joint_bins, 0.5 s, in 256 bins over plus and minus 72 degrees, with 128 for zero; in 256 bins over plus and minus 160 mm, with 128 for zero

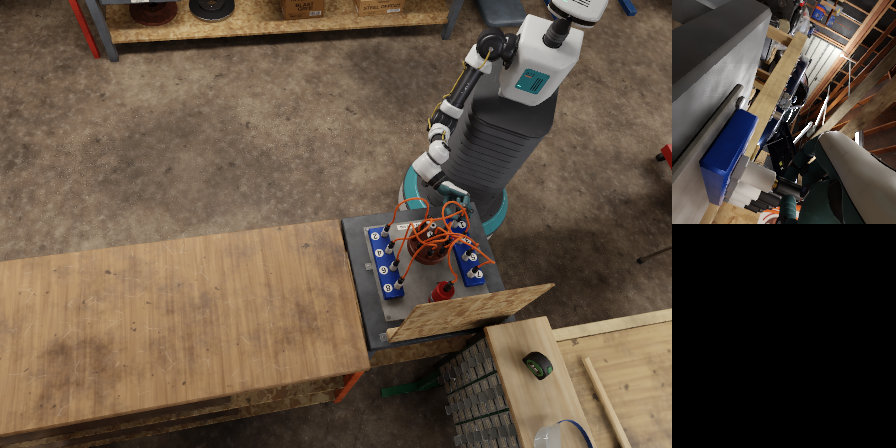R joints 31 10 101 74 -68 -125, 636 -95 942, 91 36 -21, -35 93 8, 0, tips 13 38 104, 18 62 107, 7 45 63, -10 43 56, -22 41 51. Torso joints 272. Base. Camera 1536 -375 2387, -45 -6 -89, -32 94 10

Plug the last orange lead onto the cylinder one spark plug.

128 128 128 128 128 128 0 128 128 128 128 128 128 128 128 128 128 128 128 128 128 128 128 128 128 128
